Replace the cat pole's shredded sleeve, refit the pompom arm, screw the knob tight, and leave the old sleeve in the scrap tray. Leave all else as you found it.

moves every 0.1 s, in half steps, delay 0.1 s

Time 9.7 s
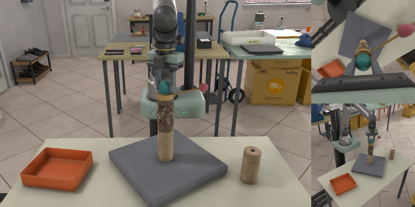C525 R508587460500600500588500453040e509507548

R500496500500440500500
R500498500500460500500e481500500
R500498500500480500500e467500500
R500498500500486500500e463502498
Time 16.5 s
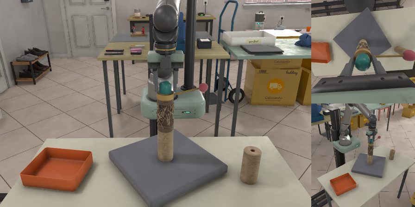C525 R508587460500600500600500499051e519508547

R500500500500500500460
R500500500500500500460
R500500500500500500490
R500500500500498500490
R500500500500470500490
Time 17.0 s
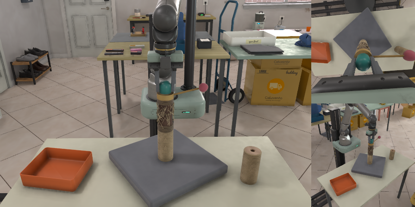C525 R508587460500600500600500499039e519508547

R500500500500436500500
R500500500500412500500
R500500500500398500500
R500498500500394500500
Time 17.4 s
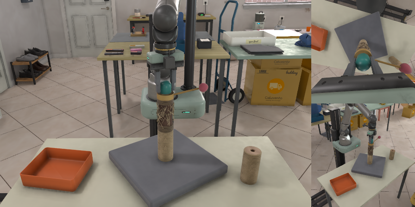C525 R508587460500600500591500541039e518507547

R500498500500392500500
R500498500500392500500
R500498500500392500500
R500498500500392500500
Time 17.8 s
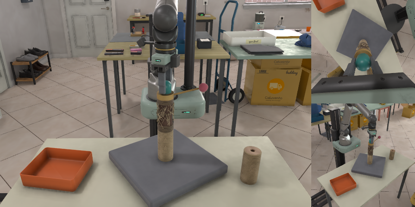C525 R508587460500600500532500595039e516507547

R500498500500392500500
R500498500500392500500
R500498500500392500500
R500498500500392500500
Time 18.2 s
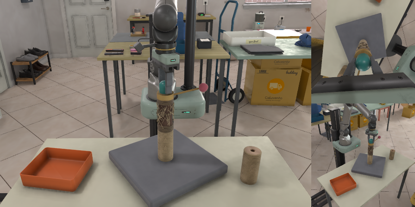C525 R508587460500600500443500582039e513507548

R500498500500392500500
R500498500500392500500
R500498500500392500500
R500496500500392500500
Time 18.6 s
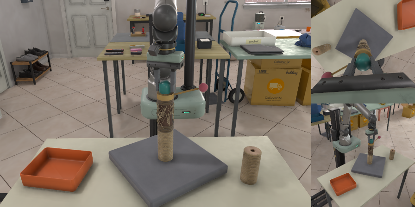C525 R508587460500600500403500523039e512507548

R500496500500392500500
R500496500500392500500
R500496500500392500500
R500496500500392500500e503498499
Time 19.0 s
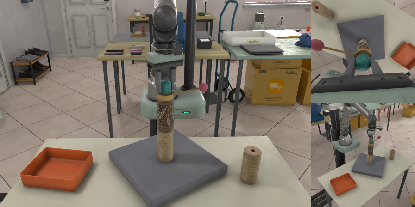C525 R508587460500600500417500444039e511507548

R500496500500392500500
R500496500500392500500
R500496500500392500500
R500496500500392500500
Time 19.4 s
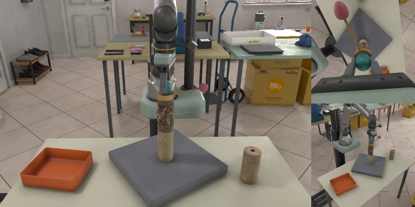C525 R508587460500600500486500401039e511507547

R500496500500390500500
R500496500500390500500
R500496500500392500500
R500496500500392500500
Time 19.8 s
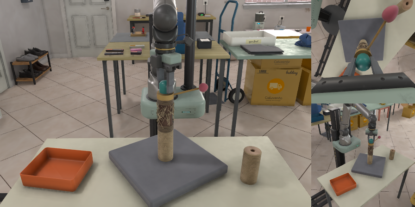C525 R508587460500600500572500430039e509507548

R500496500500394500500
R500498500500426500500e486500500
R500498500500464500500e472502499
R500496500500482500500e465502499
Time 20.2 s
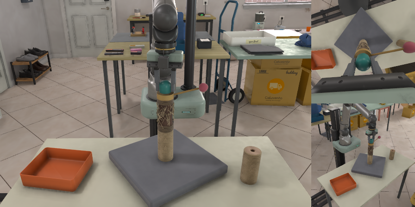C525 R508587460500600500599500488039e506507548

R500498500500486500500e463502498
R500496500500488500500e463502498
R500496500500488500500e462504497
R500496500500488500500e463504495
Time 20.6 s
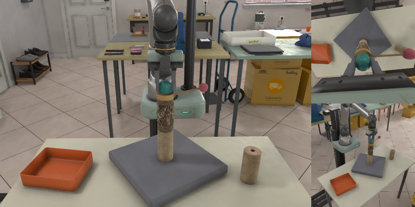C525 R508587460500600500600500497039e500507547

R500496500500488500500e464504496
R500496500500488500500e464506496
R500496500500486500500e467508496
R500496500500486500500e467508496
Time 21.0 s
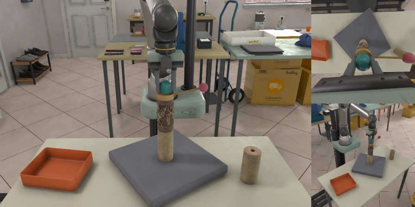C525 R508587460500600500600500506039e492508546

R500496500500488500500e467508496
R500494500500488500500e468508494
R500494500500490500500
Re488504500
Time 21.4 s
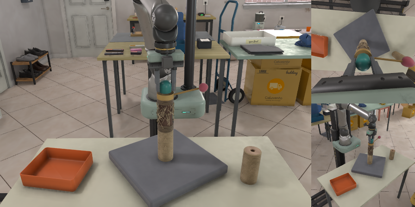C525 R508587460500600500599500516039e484510545

hold
hold
R500494500500500500512
hold
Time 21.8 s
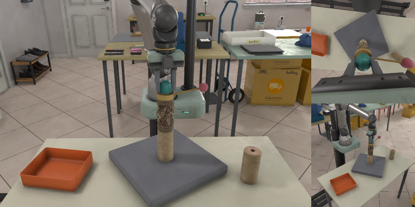C525 R508587460500600500598500518039e483511545

hold
hold
hold
R500502500500524500500e496502500
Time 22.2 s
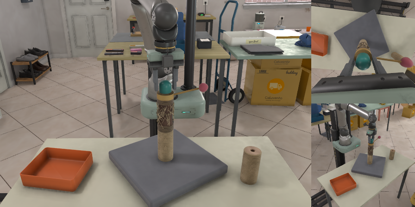C525 R508586460500600500598500518051e483511545

R500500500500558500500e502500501
R500500500500584500500
R502500501500600500500
R502500501500606500500
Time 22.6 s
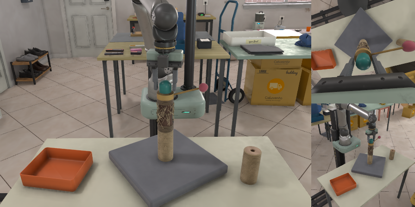C525 R508586460500600500595500470051e484510545

R500500500500608500500
R498500499500608500500
R500500500500608500500
R500500500500608500500
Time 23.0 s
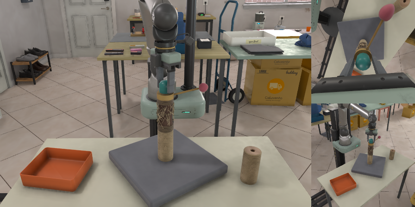C525 R508586460500600500532500405051e492508547

R500500500500606500500
R500502500500608500500
R500500500500608500500
R500500500500608500500
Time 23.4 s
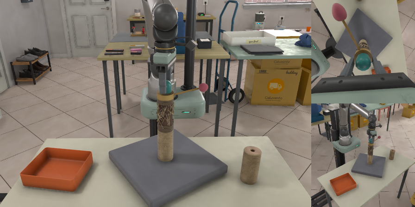C525 R508587460500600500461500408051e495508547

R500500500500608500500
R500500500500608500500
R500500500500608500500
R500500500501608498500
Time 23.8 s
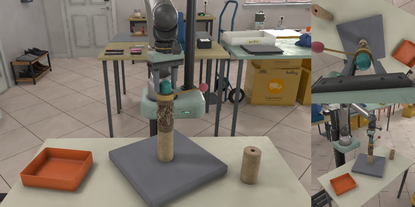C525 R508586460500600500406500466051e498507548

R500500500501608498500
R500500500500608500500
R500500500500608500500
R500500500500608500500
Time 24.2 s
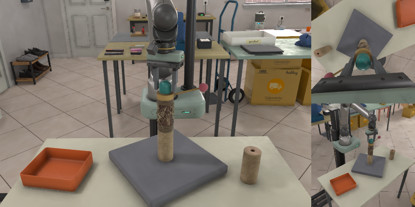C525 R508587460500600500412500547051e500507548

R500502500500608500500e498500499
R500502500500606500500
R498500499500608500500
R503500499500608500500
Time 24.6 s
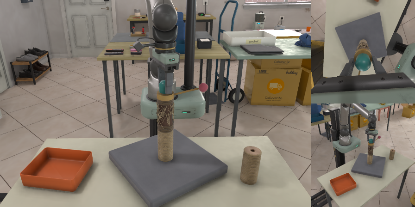C525 R508587460500600500486500599051e501507547

R500500500500608500500
R500500500500608500500
R500500500500608500500
R500500500500608500500
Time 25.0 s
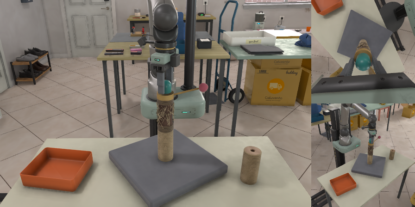C525 R508587460500600500555500584051e502507547

R500500500500608500500
R500500500500582500500
R500500500500544500500
R500500500500520500500
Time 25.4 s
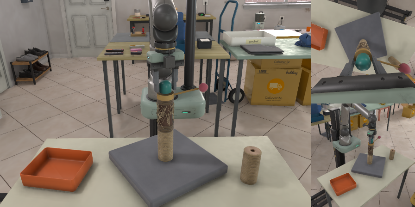C525 R508587460500600500595500530051e503507547

R500500500500512500500
R500500500500512500500
R500502500500512500500
R500504500500512500500e522500500
